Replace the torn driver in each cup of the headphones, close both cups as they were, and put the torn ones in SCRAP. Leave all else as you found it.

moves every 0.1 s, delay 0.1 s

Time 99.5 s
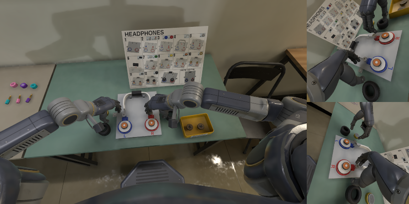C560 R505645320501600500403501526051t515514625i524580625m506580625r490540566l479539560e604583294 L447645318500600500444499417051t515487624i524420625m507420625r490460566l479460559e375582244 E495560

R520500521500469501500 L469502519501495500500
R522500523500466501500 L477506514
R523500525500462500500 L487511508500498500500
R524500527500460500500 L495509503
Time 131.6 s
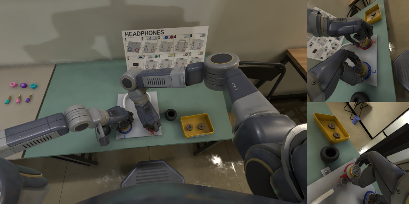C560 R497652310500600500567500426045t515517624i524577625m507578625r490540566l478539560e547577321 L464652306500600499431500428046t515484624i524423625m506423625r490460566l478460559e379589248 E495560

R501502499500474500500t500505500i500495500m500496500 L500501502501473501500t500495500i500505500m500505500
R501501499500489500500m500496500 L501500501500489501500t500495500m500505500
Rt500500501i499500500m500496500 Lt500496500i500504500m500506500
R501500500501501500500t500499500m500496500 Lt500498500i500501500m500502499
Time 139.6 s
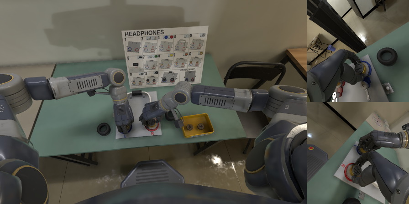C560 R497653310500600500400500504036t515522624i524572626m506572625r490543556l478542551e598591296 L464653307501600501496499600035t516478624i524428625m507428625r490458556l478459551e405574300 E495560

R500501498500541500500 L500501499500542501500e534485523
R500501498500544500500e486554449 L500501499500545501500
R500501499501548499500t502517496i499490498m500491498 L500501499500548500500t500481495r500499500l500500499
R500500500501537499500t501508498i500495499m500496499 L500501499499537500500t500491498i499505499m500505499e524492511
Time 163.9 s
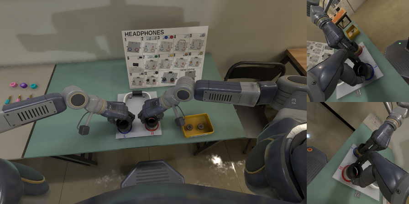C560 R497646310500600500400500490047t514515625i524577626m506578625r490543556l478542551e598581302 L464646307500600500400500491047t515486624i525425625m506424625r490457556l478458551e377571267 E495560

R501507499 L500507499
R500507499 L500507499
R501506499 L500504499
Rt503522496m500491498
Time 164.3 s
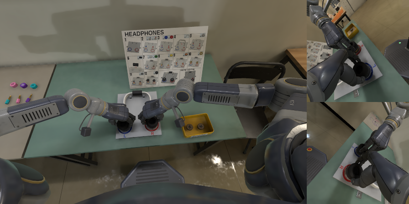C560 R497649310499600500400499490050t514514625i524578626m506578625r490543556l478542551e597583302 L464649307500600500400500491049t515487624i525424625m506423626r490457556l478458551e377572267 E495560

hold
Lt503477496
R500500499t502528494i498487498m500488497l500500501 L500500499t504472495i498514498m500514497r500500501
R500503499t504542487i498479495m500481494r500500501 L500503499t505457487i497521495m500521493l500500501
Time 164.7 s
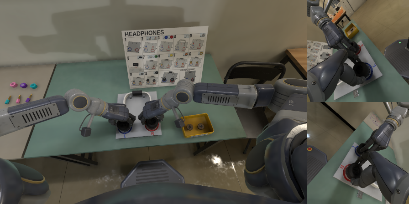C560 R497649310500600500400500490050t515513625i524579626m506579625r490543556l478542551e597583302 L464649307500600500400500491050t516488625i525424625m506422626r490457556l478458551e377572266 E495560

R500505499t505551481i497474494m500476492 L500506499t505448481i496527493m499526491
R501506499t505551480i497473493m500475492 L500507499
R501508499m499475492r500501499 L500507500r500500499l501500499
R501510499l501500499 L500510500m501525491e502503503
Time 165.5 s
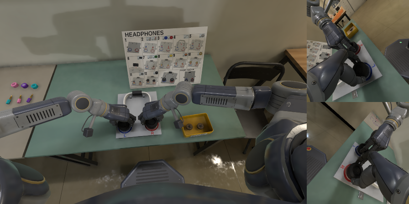C560 R496652312499600501400499491049t514514624i524578625m505577624r490543556l478542551e596585303 L464652308500600501400500490049t516489624i524426625m506425624r490457556l478458551e378574269 E495560

L498516500
hold
R502516500
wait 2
R502510500t506545486i498478496m500480495 L498510500t503453485i498521495m500520494
R502505500t505537490i499482497m501484496 L498505500t502461490i498517496m500516496r500499499
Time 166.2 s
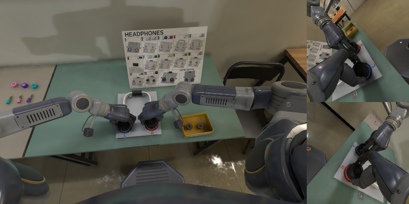C560 R496652311499600501400499491049t513514624i524578625m505577624r490543556l478542551e596585303 L464652308500600501400500490049t516489624i524426625m506425624r490457556l478458551e378574269 E495560

R502502500t504532493i499485498m501486497 L498501500t501466493i498515498m500514497
R502498500t503529494i498486498m500487497 L498498500t501469494i498513498m500513497
R502497499500500499500t502526495i498487498m500488497 L498497500t500472495i498513498m500512497
R502496499t502524496i498488498m500489498 L499496499t500475496i499513498
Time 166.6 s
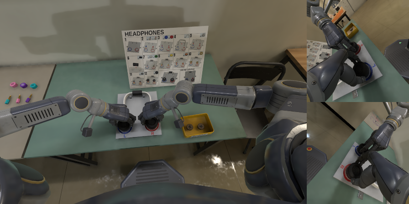C560 R497650310499600500400499490050t514514624i524579625m506578625r490543556l478542551e597584301 L464650307500600500400500491050t516488624i524424626m505423625r490457555l478458551e378573266 E495560

Rt502522497m500489498 Lt500477496i499512498m501512497
Rt501521497 Lt500478497
Rt501520497i499488499
R501500499m500489498 Lt500479497i498511498m500511497
Rt501519497
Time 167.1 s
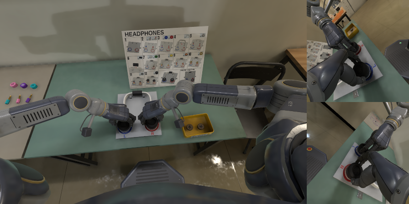C560 R497650310499600500400499490050t514514625i525579626m506579625r490543556l478542551e597584301 L464650307500600500400500491050t516488625i524424626m506423625r490457555l478458551e378573266 E495560

Ri499489499
Lt501479497
hold
Rm500490498 Lt501480497
R501502499 L499501499
R501503499 L499503499
R501504499 L499504499
R501504499t500514498i499492499m500492498 L499503499t500485498i499508499m500508498
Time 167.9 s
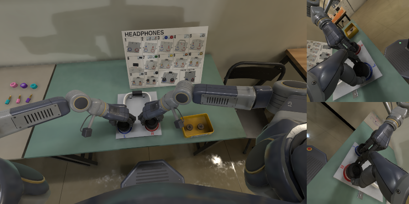C560 R497651310499600500400499490050t514514625i525579626m506579625r490543556l478542551e597584301 L464651307500600500400500491050t516488625i524424626m506423625r490457555l478458551e378574266 E495560

Rt500505500i500497500m500497500e499498503 L499502499t500495500i500503500m500503500
Rt500499500i500501500m500501500 Lt500501500i500499500m500499500e501499503
Rt500498500i500502500m500502500 Lt500502500i500498500m500498500
Rt500497500i500503500m500503500 Lt500503500i500497500m500497500
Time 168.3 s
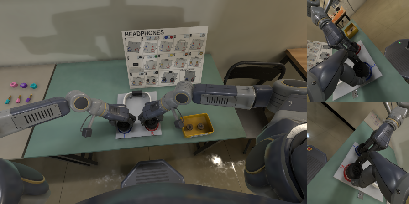C560 R497651310500600500400500490054t514512625i525581626m506581625r490543556l478542551e597584302 L464651307500600500400500491054t516490625i525422626m506421625r490457555l478458551e378574267 E495560

Rt500496500i500504500m500504500 Lt500504500i500496500m500496500
Rt500496500i499505500m500505500r500498504l500498504 Lt500502500i499492500m500494500r500502504l500501504
Rt501498500i499502500m500503500r500499503l500499503 Lt499500500i499494500r500501503l500501503
R500498499r500498506l500498505 L501498499i499497500m501498500r500502506l501502505
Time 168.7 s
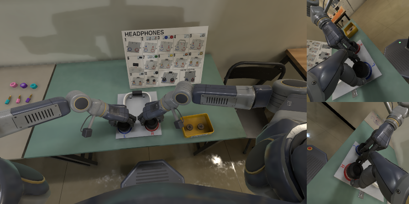C560 R497652310500600500400500490063t514508625i524586626m506586625r490542559l478540553e597584302 L464651307500600500400500491063t516493625i524414626m506415625r490458558l478459553e378573267 E495560

R500491499r500499504l500499503 L501491499l500501503
R501482499r500500504 L500483499t500499500l500500503
R503473499r500500502l501500502 L498473498r500500502l500500503e496484498
R507468498r500500502 L494467497r500500502l500500502e493478493
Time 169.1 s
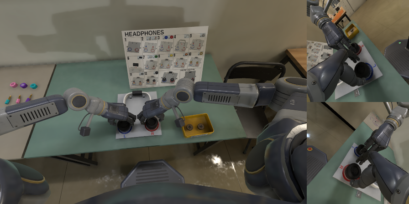C560 R497644310500600500400500490063t515508625i524586626m506586625r490541563l478539557e598580302 L464644306500600500400500491063t515492625i523414626m507415625r490459563l478460557e376569266 E495560

R520468496r500500502l500500502 L481468493r500500502
R532472495r500500502l500500502 L469472489r500500502l501500501
R537477494r500499501 L465477487r500500502
R536482493e527486469 L467482488
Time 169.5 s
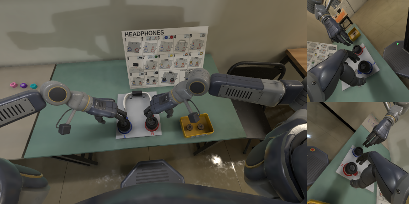C560 R509632309500600500400500490063t515508625i524586626m506586625r490541566l479539559e609573293 L452632303500600501400500491063t515492625i523414626m507415625r490459565l479461559e372562252 E495560

R528487495e520488475 L474487491
R519491497 L482492494
R510496499 L490497497
L497499499
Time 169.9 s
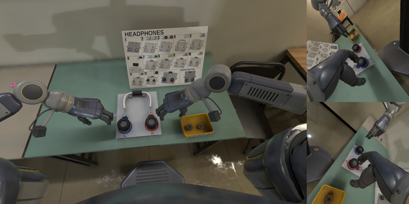C560 R518628308500600500400500490063t515508625i524586626m506586625r490540566l479539559e615570285 L443628300500600500400500491063t515492625i523414626m507415625r490459566l479461559e371561242 E495560

hold
hold
hold
L500500499
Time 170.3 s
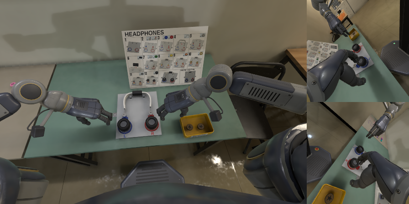C560 R518628307500600500400500490063t515508625i524586626m506586625r490540566l479539559e615570285 L443628300500600500400500491063t515492625i523414626m507415625r490459566l479461559e371560242 E495560

hold
hold
hold
hold
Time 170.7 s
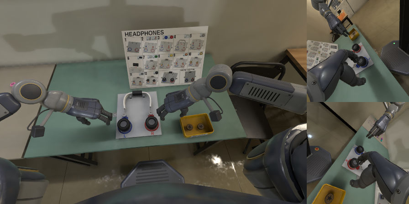C560 R518628307500600500400500490063t515508625i524586626m506586625r490540566l479539559e615570285 L443628300500600500400500491063t515492625i523414626m507415625r490459566l479461559e371560242 E495560

hold
hold
hold
hold
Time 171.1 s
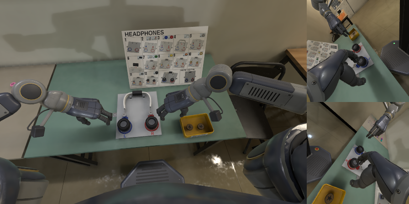C560 R518628307500600500400500490063t515508625i524586626m506586625r490540566l479539559e615570285 L443628300500600500400500491063t515492625i523414626m507415625r490459566l479461559e371560242 E495560

done
